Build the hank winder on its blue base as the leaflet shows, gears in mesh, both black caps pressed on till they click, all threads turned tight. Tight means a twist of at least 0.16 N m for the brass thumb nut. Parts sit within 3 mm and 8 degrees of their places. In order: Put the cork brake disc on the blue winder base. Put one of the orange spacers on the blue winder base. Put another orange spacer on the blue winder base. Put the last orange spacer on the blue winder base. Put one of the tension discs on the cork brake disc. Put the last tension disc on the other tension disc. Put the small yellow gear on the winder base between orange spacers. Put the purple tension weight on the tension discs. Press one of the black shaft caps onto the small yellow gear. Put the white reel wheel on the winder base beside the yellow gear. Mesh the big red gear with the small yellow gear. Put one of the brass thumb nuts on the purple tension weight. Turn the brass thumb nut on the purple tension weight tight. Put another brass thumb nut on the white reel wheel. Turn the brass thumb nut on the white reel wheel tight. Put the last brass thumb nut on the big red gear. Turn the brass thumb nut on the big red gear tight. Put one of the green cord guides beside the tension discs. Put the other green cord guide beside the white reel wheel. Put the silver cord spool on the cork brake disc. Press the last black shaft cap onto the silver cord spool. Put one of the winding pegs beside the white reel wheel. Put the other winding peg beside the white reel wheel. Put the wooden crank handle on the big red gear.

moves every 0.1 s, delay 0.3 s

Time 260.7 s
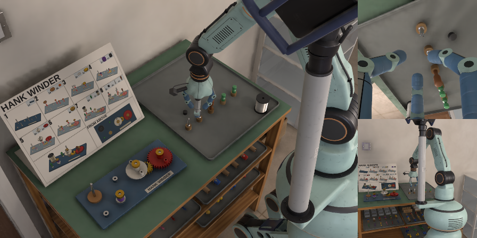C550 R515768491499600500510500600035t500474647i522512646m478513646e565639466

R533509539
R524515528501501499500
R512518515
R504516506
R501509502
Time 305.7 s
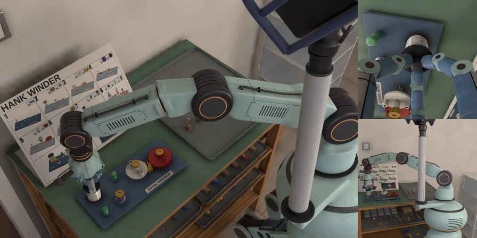C550 R432771415500600500464500593013t500484644i512508644m488507644e516692431

R528465527t500499501i502501501m497501501
R539479538500501500500t500498501i503501502m496502502
R546490545i504501502m496502502
R548496547500501499500
R548499546500501499500m498501501
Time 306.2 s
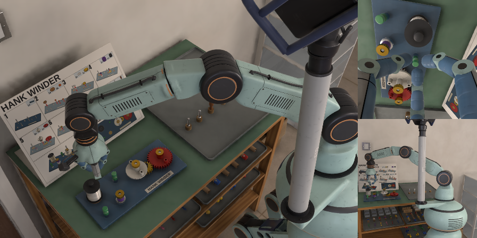C550 R439758422500600500464500593016t500482646i513509644m488507644e523675436

R549500546500502499500t500499500
R549500546i501501500
R548500546500501499500
R549500547500501499500
R548500547
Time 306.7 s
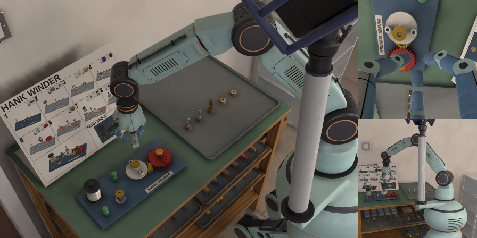C550 R464756447499600500466500594022t500481646i516509646m483509647e541652450

R548506547500501499500
R547514545501502499500
R541525539
R533535532
R521535521
